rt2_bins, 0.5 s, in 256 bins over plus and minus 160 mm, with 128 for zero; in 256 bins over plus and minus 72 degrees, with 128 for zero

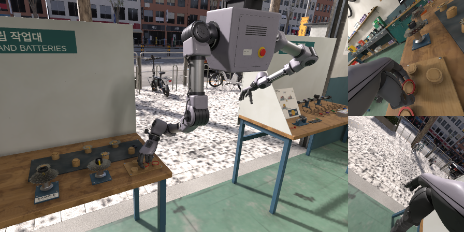R 372 -509 247, 0 0 -100, 100 0 0, 96, tips 15 -12 123, 26 105 124, 5 106 125, -16 106 122, -40 102 103. L 193 408 28, -1 2 -100, 50 -87 -2, 37, tips 15 -20 124, 23 -73 125, 5 -72 125, -12 -41 58, -27 -39 54. Base. Camera -771 770 666, 83 -46 -33, -48 -88 3

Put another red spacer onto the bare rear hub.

0 128 128 128 128 128 128 0 128 128 128 128 128 128 128 128 128 128 128 128 128 128 128 132 158 194 128 128 122 195 128 128 128 128 128 128 128 128 128 128 127 127 128 127 126 128 128 128
